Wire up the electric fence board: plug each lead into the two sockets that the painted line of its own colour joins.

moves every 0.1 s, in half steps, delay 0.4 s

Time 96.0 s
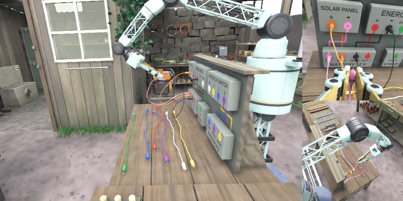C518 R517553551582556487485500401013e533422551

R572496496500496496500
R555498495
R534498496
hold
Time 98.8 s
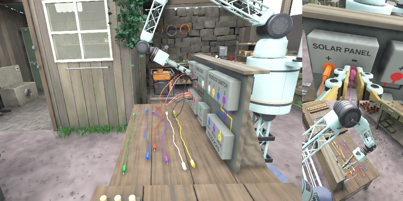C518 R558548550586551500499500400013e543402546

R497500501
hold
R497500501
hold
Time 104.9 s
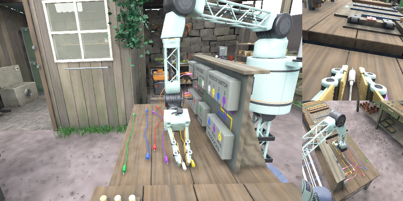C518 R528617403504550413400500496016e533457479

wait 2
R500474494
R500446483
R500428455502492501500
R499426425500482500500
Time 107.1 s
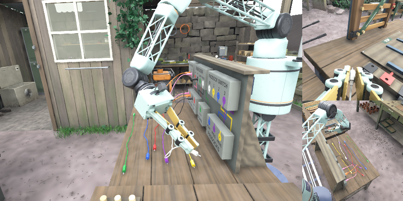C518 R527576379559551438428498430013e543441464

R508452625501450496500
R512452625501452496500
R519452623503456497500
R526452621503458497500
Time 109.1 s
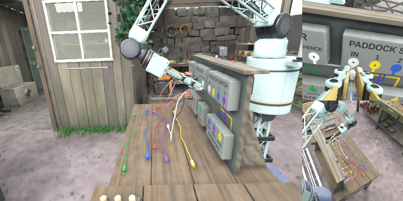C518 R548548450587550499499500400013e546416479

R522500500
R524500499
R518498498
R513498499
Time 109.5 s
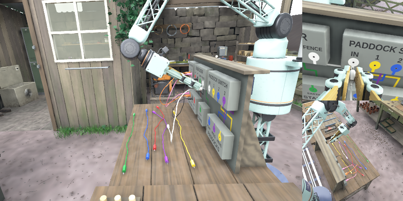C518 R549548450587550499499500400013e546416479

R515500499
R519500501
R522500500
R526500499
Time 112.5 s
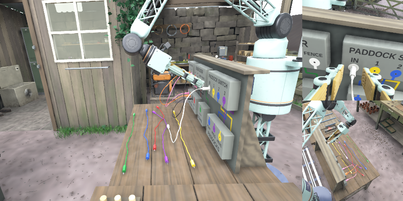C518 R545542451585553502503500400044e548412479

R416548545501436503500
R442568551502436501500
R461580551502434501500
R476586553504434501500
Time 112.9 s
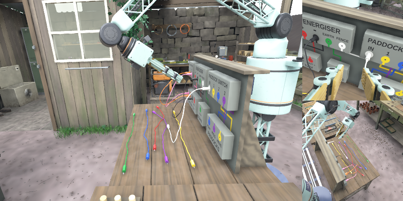C518 R520540456577557529535499407044e544427472

R488590549503434503500
R498596544503434503500
R507602539504434501500
R513610533504434501500
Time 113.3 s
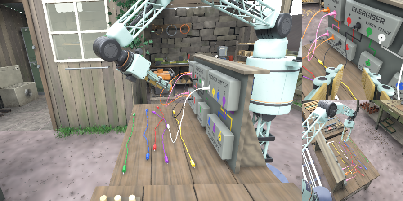C518 R510556466559556559572498430044e545439462

R520616531503436503500
R529618526503440503500
R533614521504450501500
R530602516502466501500
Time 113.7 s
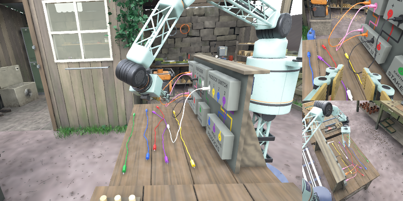C518 R511577475528553580595499468044e551442449

R527588514499482502500
R522568510
R517548506
R509524504
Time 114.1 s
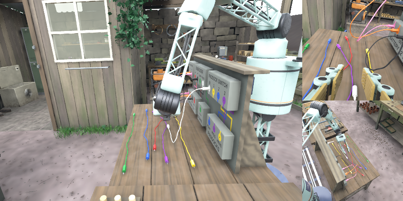C518 R517601480499549587600499501044e557452437

hold
R500500500498500499500
hold
hold
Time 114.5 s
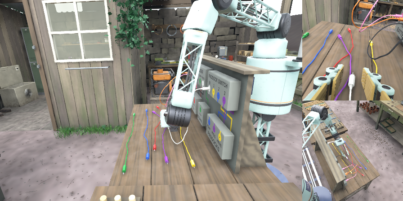C518 R520611482496549587600500504044e557459435

R501510503500502500477
R505522504500504500500
R504526506
R502522507
hold
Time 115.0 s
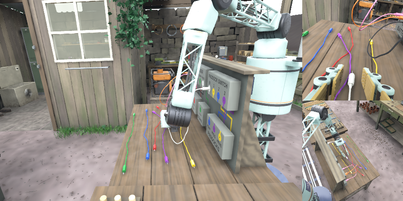C518 R520611482496550587600500504044e557460435

hold
R500500500
R500502500498500499479
hold
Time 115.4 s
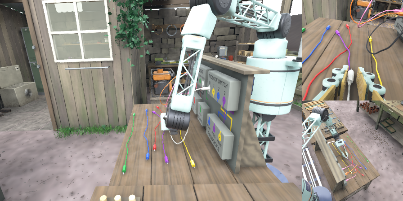C518 R521616483498550587600500502021e556464436

hold
R500502500500500500500
hold
hold
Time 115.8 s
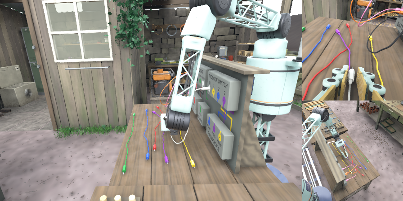C518 R521616483498550587600500502016e556463436

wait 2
R498474493
R496444488500502500500
R491412484500514500500
R486398486500526500500
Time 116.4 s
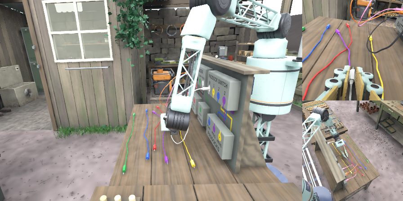C518 R521616483498550587600500502013e556464436

R478394490501544498500
R475400493503554499500
R473412498503560497500
R476420501504560495500
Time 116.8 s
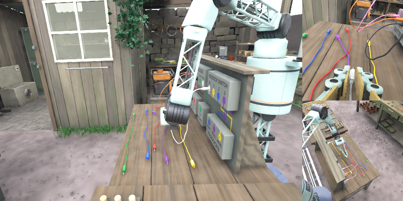C518 R519603480502551586600501498013e556450438

R480424503503560497500
R487426501503560497500
R496426500501560496500
R504428500501560496500
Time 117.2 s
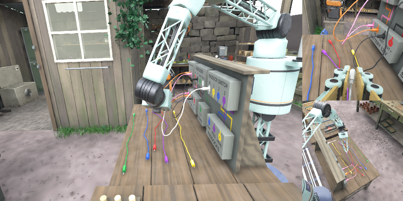C518 R514582479533552579592500461013e547446453

R520430499501560496500
R533436498500560496500
R551442496500560496500
R566452495500560496500
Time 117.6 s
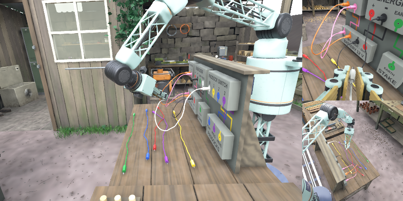C518 R512566479562552559568501427013e539445469

R579462496499558497500
R585470496499554497500
R585478496496540499500
R581486497498524499500
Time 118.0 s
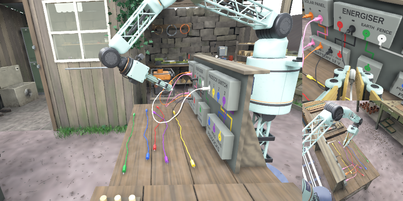C518 R520554478581551529533501406013e537432485

R568494496
R552500498
R529502498
R511500500
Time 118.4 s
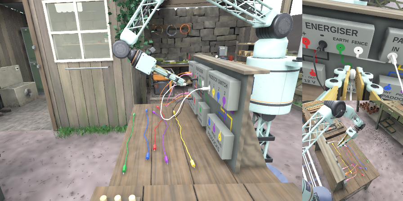C518 R538548478586550501502500400013e541415497

hold
hold
hold
hold
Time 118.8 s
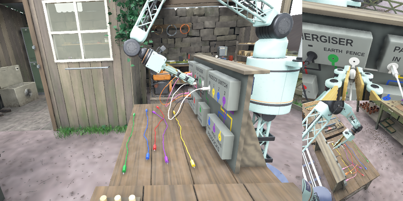C518 R548548477586550500499500400013e543411496

hold
hold
hold
hold
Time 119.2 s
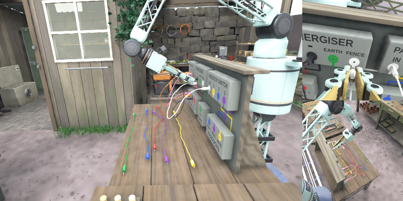C518 R547548478587550500500500400013e543411496

R511500498
R520500497
R522500498
R520500499
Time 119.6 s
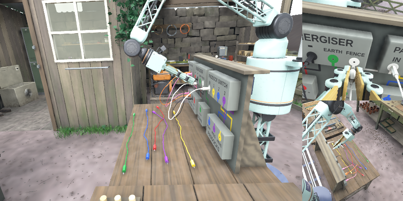C518 R547548478587550500500500400013e543411496

R515500499
R515500499
R517500500
R522500500
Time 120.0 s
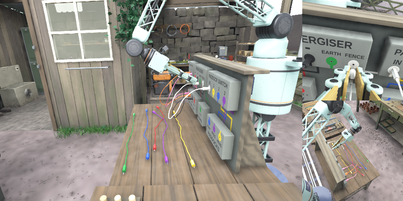C518 R551548477587550500500500400013e544409496

R526500499
R528500500
R528500500
R517500500
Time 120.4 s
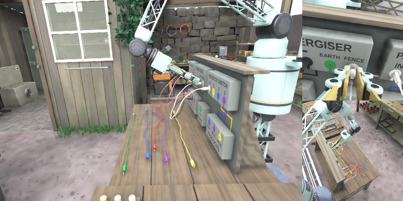C518 R554548477586550500499500400013e545407495

R506500500
R497500501
R496500500
R496500500499502497500
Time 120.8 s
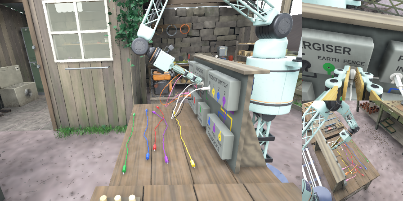C518 R556548477585552499499500400013e547404495

hold
hold
R500500500
hold
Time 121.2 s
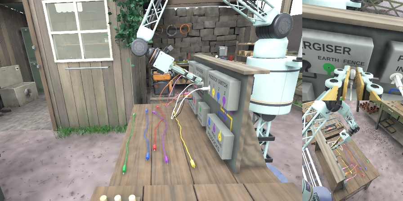C518 R556548477587550500500500400013e545407495

hold
hold
R500500500500500500510
hold
hold
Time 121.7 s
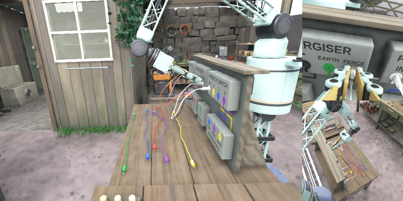C518 R556548477587550499499500400013e545407496

hold
R498500499500500500520
R479488498
R452474497
R424466492500504500500
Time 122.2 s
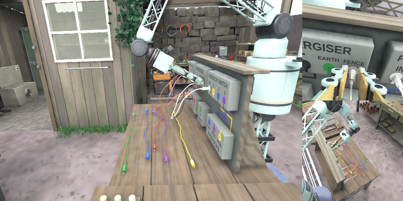C518 R556548477587550499499500400024e545407496

R403466484500510500500
R386472473501520498500
R379480464501528498500
R377498453498538499500
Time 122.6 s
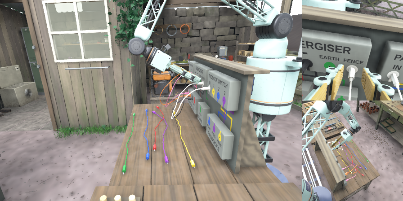C518 R549544477587550499499500400044e544408497

R383512442498544499500
R401536430496548499500
R422560419496552499500
R449580410497558501500
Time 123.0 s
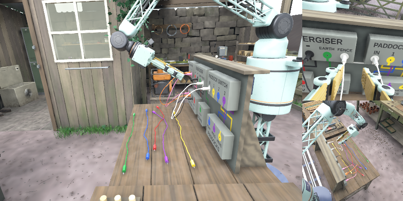C518 R525539470585551487484501401044e538419502

R470592409497560501500
R491598411497560503500
R504602412499560504500
R519602417500558504500
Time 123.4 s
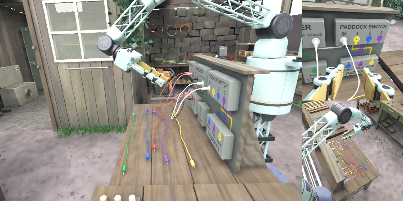C518 R506548454577550461454501411044e531433506

R531602420500554504500
R544604425500552504500
R557602430503548503500
R569596443505540504500
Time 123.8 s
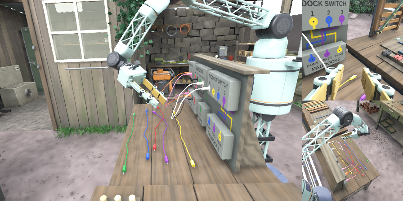C518 R505568435557548433423501436044e531436505

R575586454503532503500
R577572465504522501500
R571558476504514501500
R560544482
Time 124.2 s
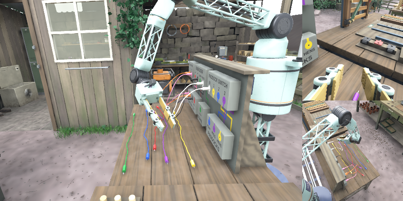C518 R515589419531548418406501465044e531439497

R549532489
R530518494
R513508499
hold
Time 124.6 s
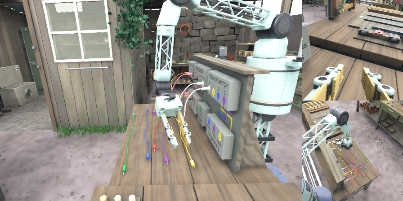C518 R530604413518549415402499479044e532446489

hold
hold
R504516491500500500485
R507532481
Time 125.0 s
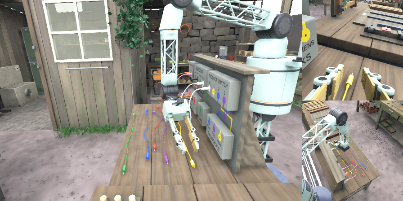C518 R535607412518550415402499479044e532447487

R508538479
R503532486
R503526493
R503522493
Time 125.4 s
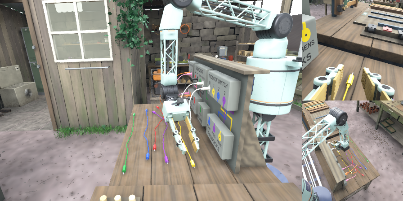C518 R536609410518550415402500479044e532451485

hold
hold
hold
R500500500500500500471
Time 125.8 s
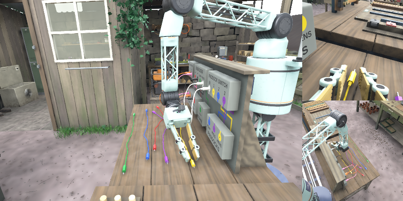C518 R537616407518550415402500479028e532457482

hold
hold
hold
hold
